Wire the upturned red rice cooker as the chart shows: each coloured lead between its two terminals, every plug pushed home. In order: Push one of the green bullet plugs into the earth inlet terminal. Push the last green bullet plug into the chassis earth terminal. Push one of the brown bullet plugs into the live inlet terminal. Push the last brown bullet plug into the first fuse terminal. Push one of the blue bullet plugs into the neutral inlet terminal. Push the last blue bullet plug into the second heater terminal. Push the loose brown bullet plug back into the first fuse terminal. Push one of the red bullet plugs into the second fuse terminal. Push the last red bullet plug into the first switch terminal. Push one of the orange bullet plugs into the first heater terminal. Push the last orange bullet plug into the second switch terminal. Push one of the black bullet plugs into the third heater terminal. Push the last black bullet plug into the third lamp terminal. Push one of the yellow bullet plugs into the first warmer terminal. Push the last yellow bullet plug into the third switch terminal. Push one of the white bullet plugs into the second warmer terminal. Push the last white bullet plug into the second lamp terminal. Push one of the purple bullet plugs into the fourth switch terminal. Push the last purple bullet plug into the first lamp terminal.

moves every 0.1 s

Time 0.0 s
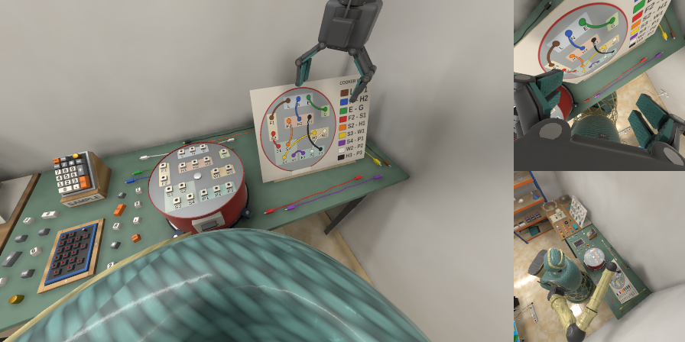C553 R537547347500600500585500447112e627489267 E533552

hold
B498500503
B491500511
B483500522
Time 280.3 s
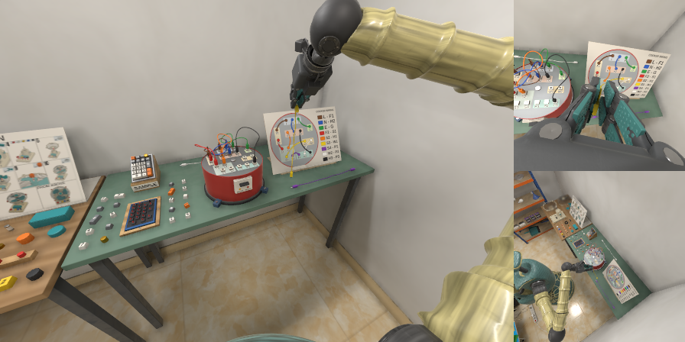C534 R528526393492566574599500511010e644521319 E482534

hold
hold
hold
hold
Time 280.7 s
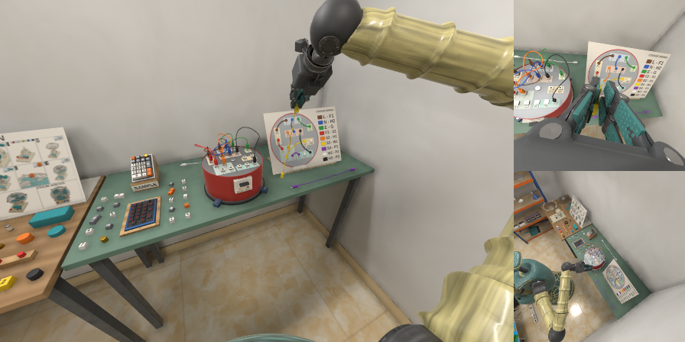C534 R528526393491566574599500511010e644521319 E482534

hold
hold
hold
hold
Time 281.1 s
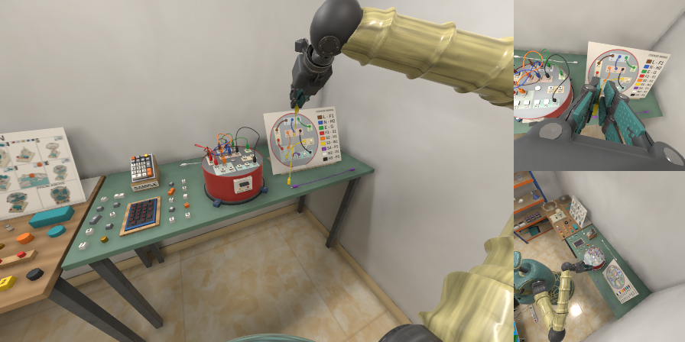C534 R528526393491566574599500511010e644521319 E482534

hold
hold
hold
hold
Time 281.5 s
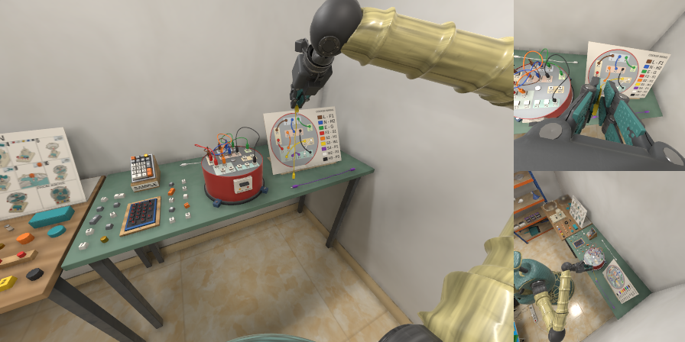C534 R528526393492566574599500511010e644521319 E482534

hold
hold
hold
hold
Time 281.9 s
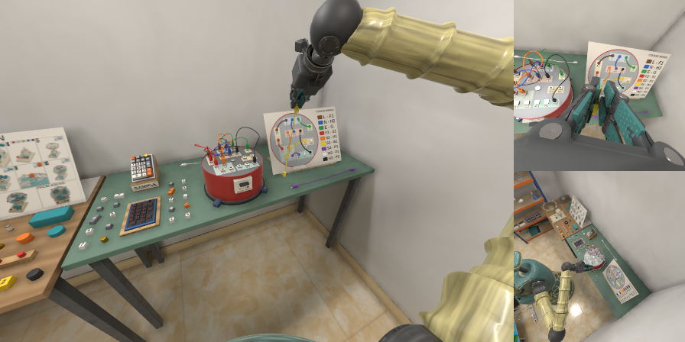C534 R528526393492566574599500511010e644521319 E482534

hold
hold
hold
hold
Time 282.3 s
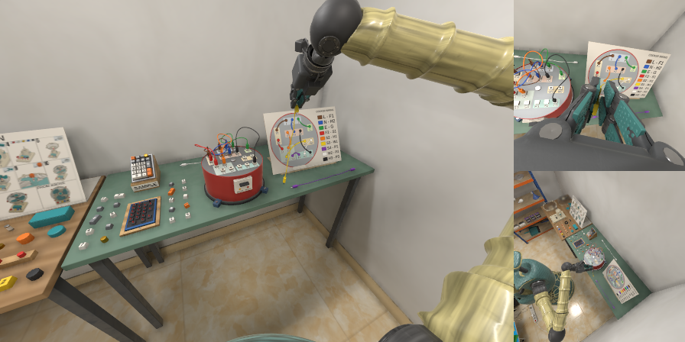C534 R528526393491566574599500511010e644521319 E482534

hold
hold
hold
hold
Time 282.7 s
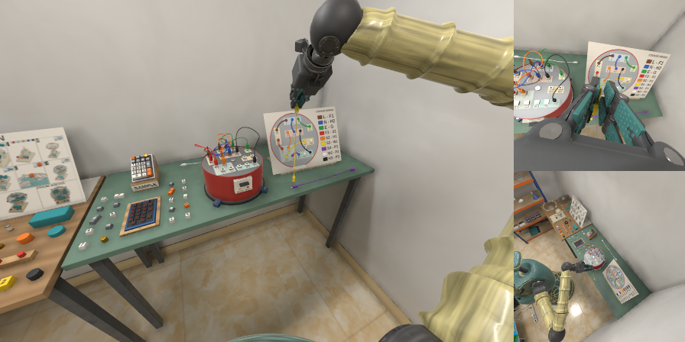C534 R528526393491566574599500511010e644521319 E482534

hold
hold
hold
hold
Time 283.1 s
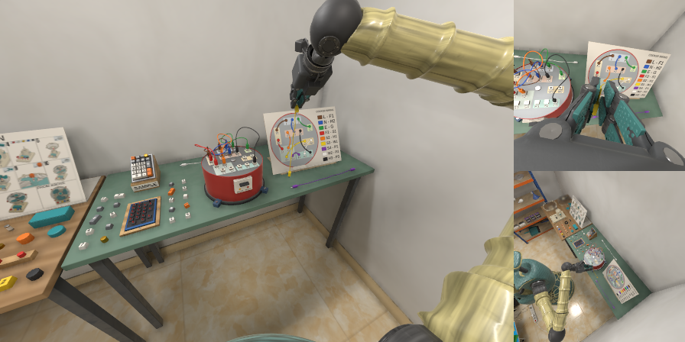C534 R528526393491566574599500511010e644521319 E482534

hold
hold
hold
hold
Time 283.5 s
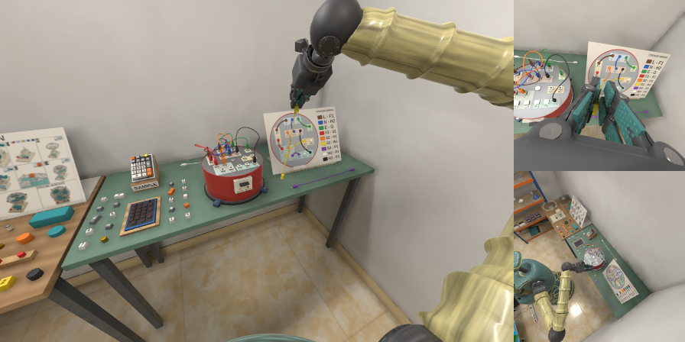C534 R528526393491566574599500511010e644521319 E482534

hold
hold
hold
hold
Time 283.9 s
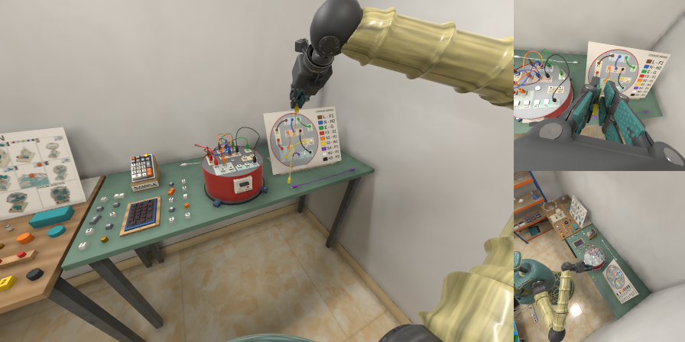C534 R528526393491566574599500511010e644521319 E482534

hold
hold
hold
hold
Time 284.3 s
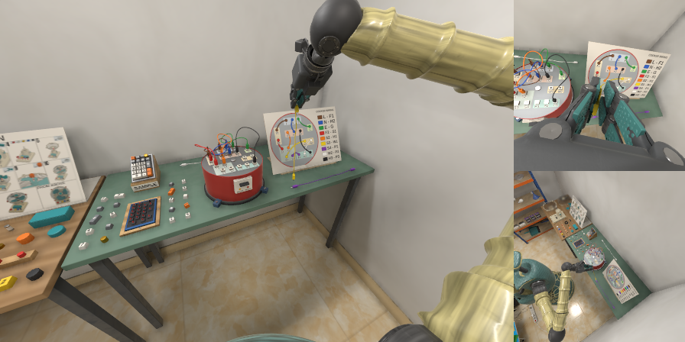C534 R528526393492566574599500511010e644521319 E482534

hold
hold
hold
hold
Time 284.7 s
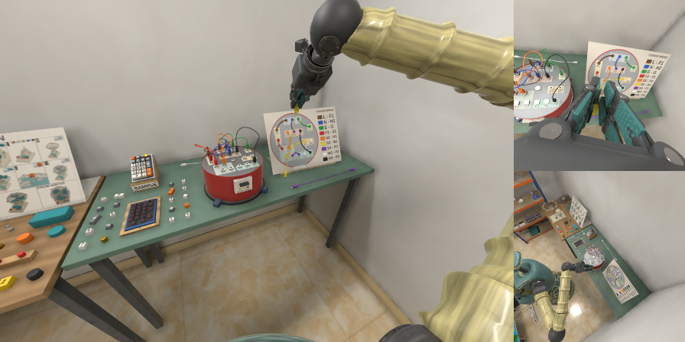C534 R528526393491566574599500511010e644521319 E482534

hold
hold
hold
hold
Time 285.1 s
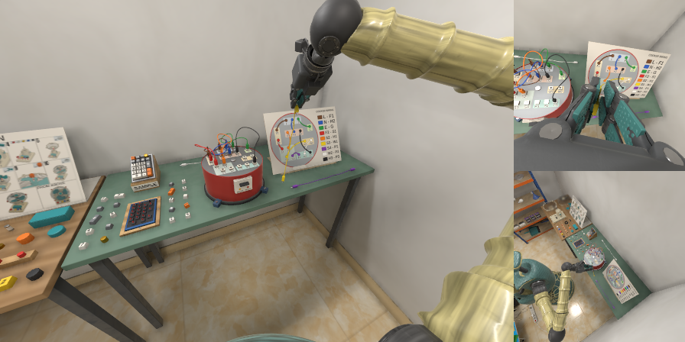C534 R528526393491566574599500511010e644521319 E482534

hold
hold
hold
hold
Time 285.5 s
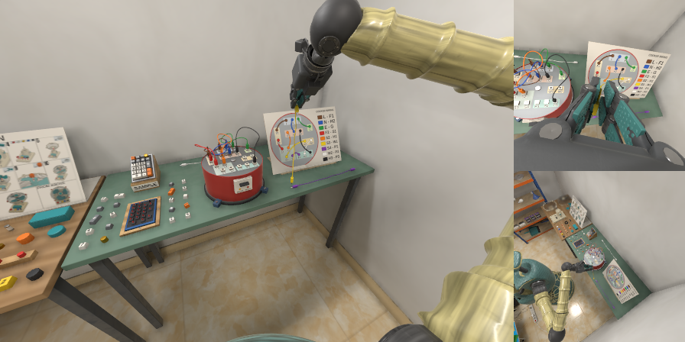C534 R528526393491566574599500511010e644521319 E482534

hold
hold
hold
hold
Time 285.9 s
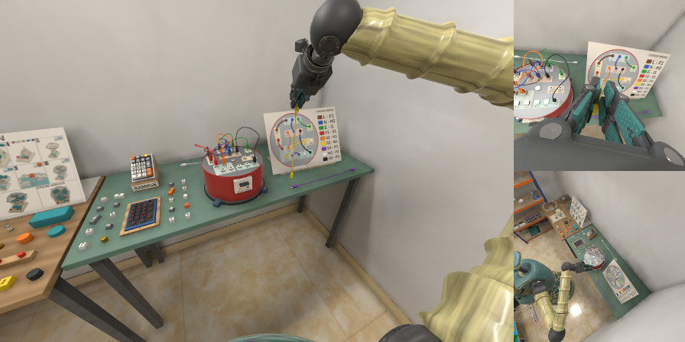C534 R528526393492566574599500511010e644521319 E482534

hold
hold
hold
hold
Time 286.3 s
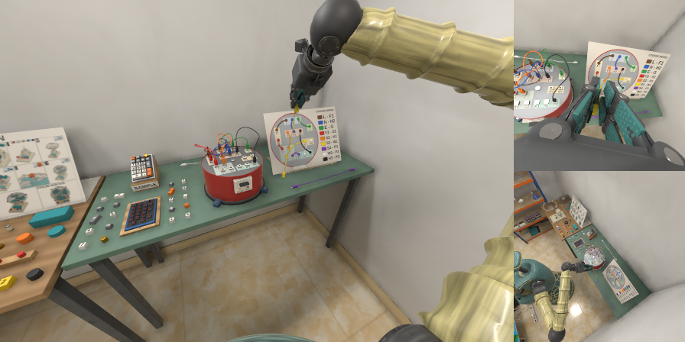C534 R528526393491566574599500511010e644521319 E482534

hold
hold
hold
hold
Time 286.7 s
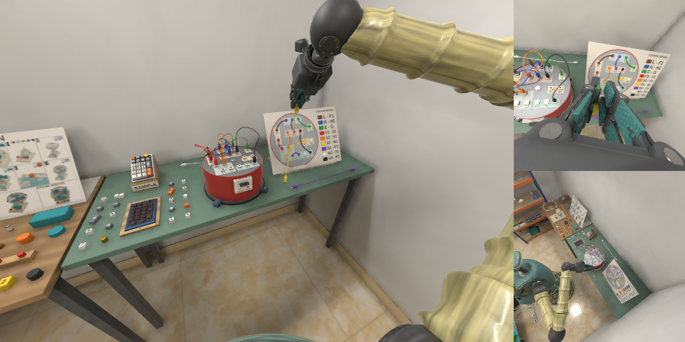C534 R528526393491566574599500511010e644521319 E482534

hold
hold
hold
hold
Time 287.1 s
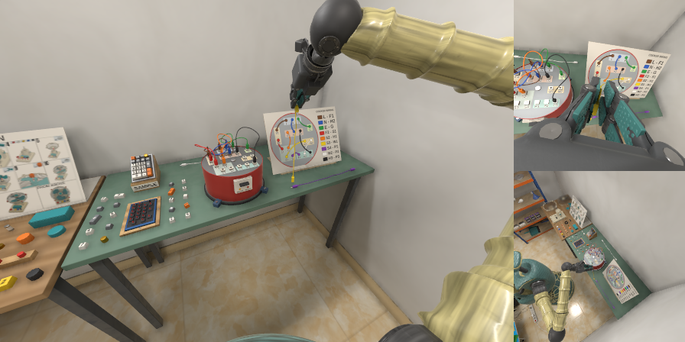C534 R528526393491566574599500511010e644521319 E482534

hold
hold
hold
hold
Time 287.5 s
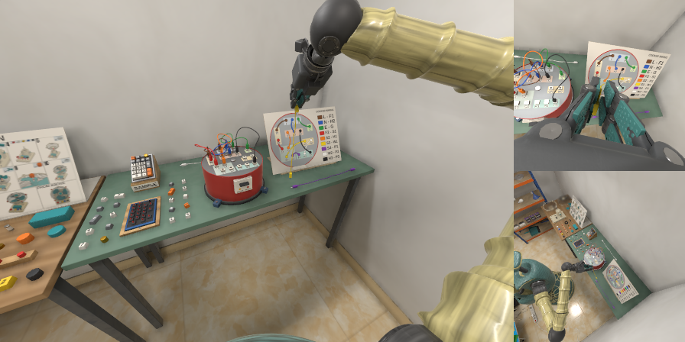C534 R528526393491566574599500511010e644521319 E482534

hold
hold
hold
hold
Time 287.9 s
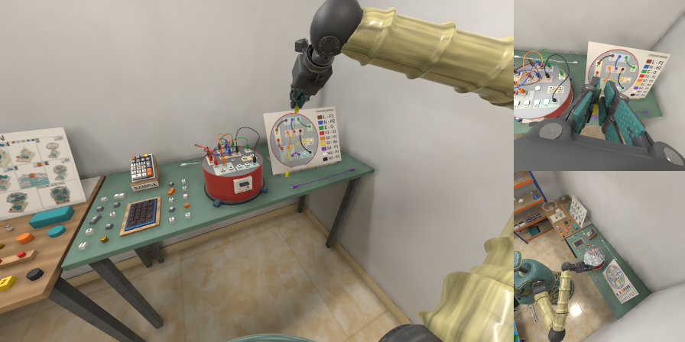C534 R528526393491566574599500511010e644521319 E482534

hold
hold
hold
hold
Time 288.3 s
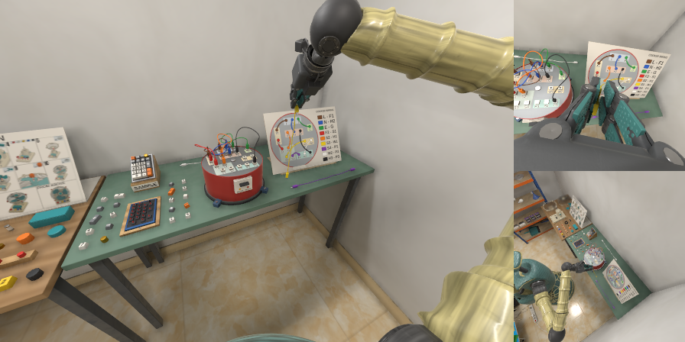C534 R528526393491566574599500511010e644521319 E482534

hold
hold
hold
hold
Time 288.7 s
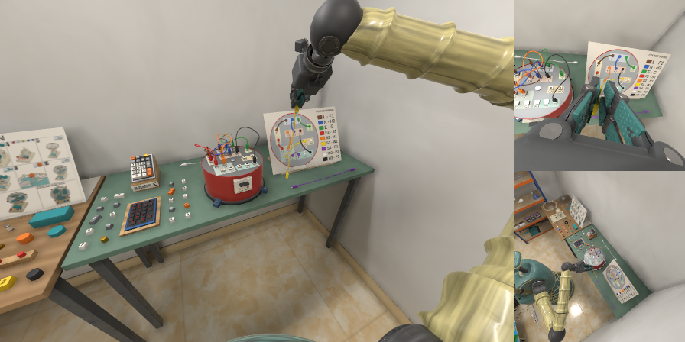C534 R528526393491566574599500511010e644521319 E482534

hold
hold
hold
hold
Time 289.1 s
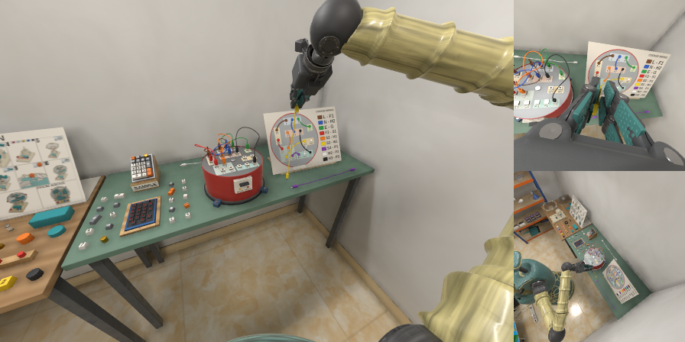C534 R528526393491566574599500511010e644521319 E482534

hold
R501500500
R506502503
R512505506499500500500
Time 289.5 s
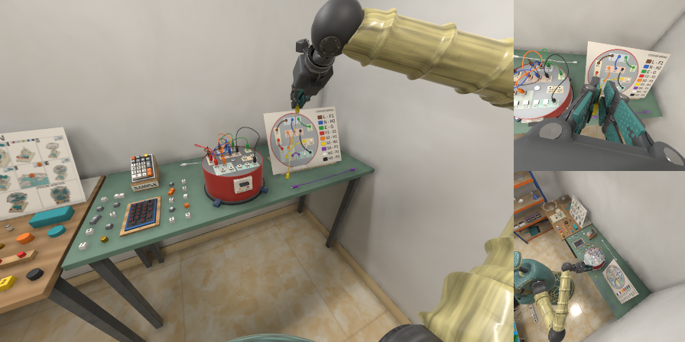C534 R529526394492566574599500511010e645522318 E482534

R519509509
R522511511
R521512514
R516513518
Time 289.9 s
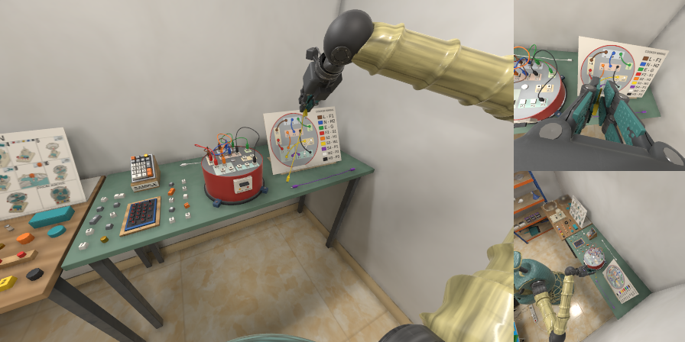C534 R538530399491567574599500511010e650529317 E482534

R506514522501501499500
R498515525e495503510
R493515527502500500500e492503513
R491514528
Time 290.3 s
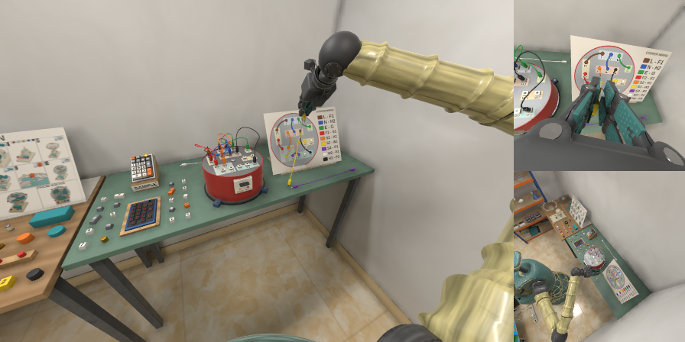C534 R538537410492566575599500511010e649531320 E482534

R490515528502500500500
R487515525502500500500
R480514511503500500500
R473513496504500500500
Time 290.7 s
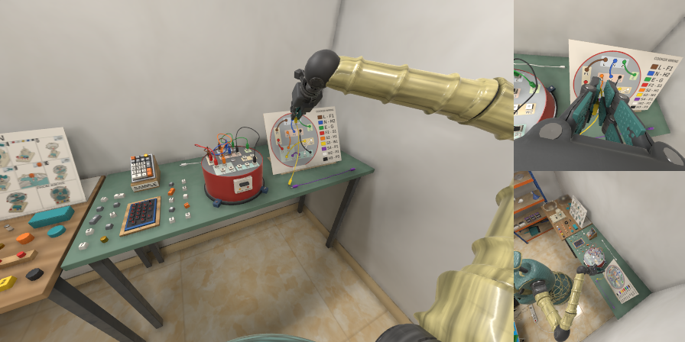C534 R532543419492564576599500511010e644529325 E482534

R468510484505500501500e489493509
R467507478506500501500e489493509
R467507474506500501500
R466508473505499500500
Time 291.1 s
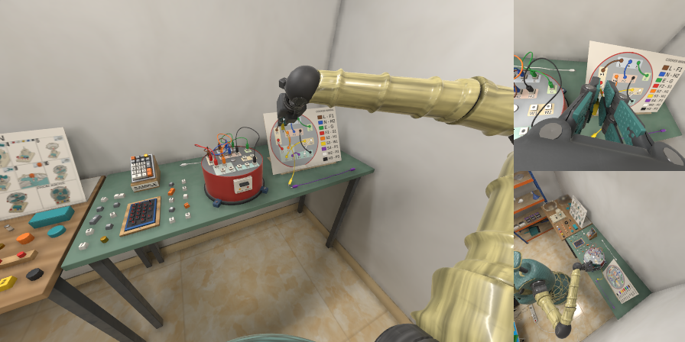C534 R519547411492558581599500510010e638525329 E482534

R463508473505499500500
R461509476506500501500e473482515
R457513484506500501500e465482521
R454515495506500500500e458482524
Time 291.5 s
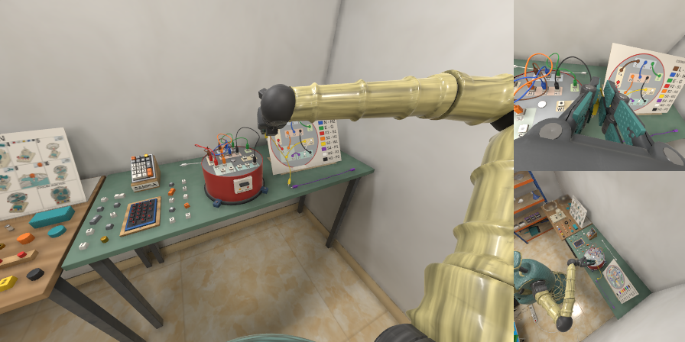C534 R502552401491550586599500511010e626517335 E482534

R454517507507500500500e454486527
R457519515507499501500
R469526515505499501500
R481532509503500500500
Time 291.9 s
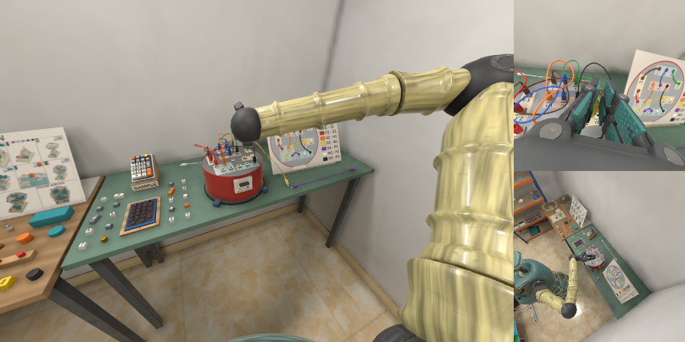C534 R485561405490543590599500511010e608513346 E482534

R492529504502500500500
R497521501
R500511499
R500503499
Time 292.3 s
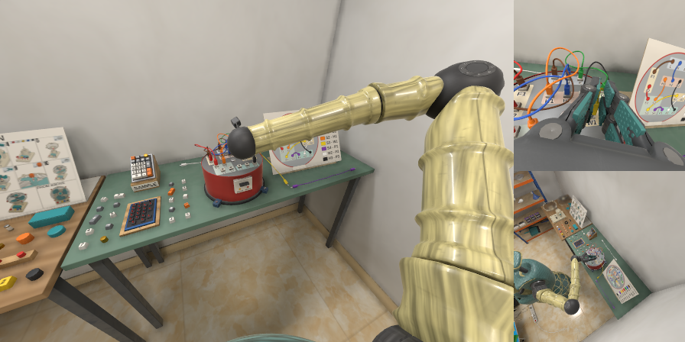C534 R482570406491541591599500510010e604515350 E482534

hold
hold
hold
hold
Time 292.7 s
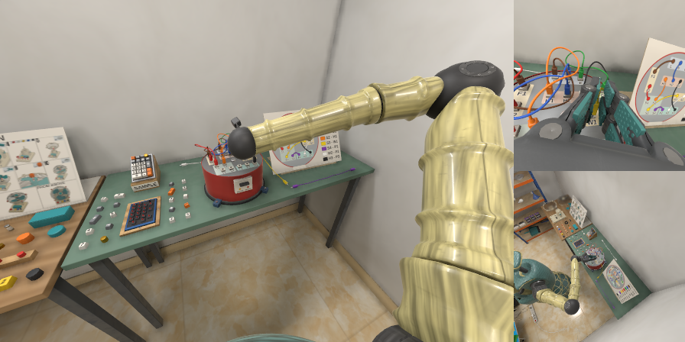C534 R482570406490541591599500511010e604515350 E482534

hold
hold
hold
hold
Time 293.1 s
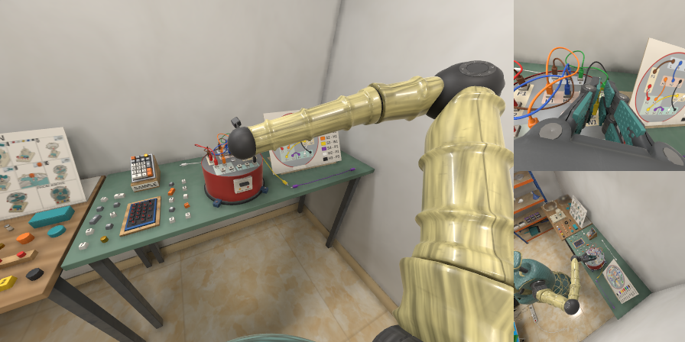C534 R482570406490541591599500511010e604515350 E482534

hold
hold
hold
hold
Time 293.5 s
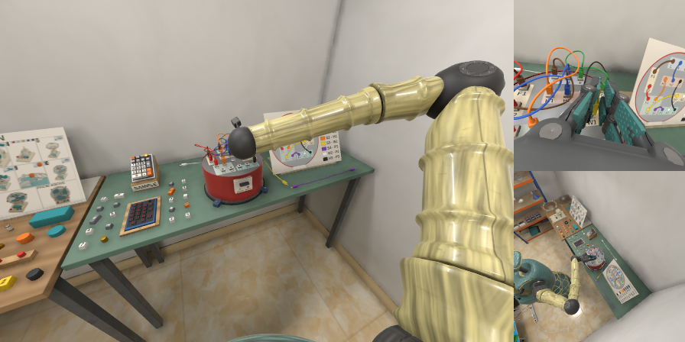C534 R482570406490541591599500511010e604515350 E482534

hold
hold
hold
hold
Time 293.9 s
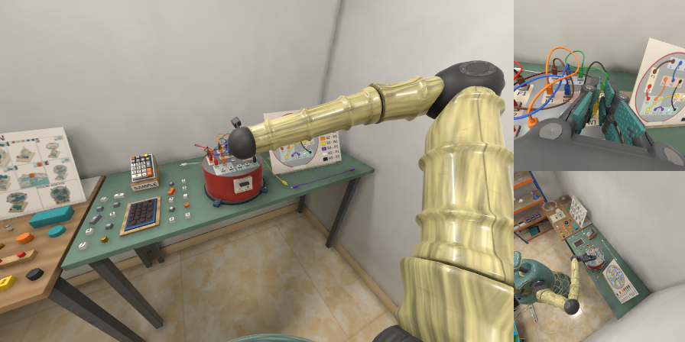C534 R482570406490541591599500511010e604515350 E482534

hold
hold
hold
hold
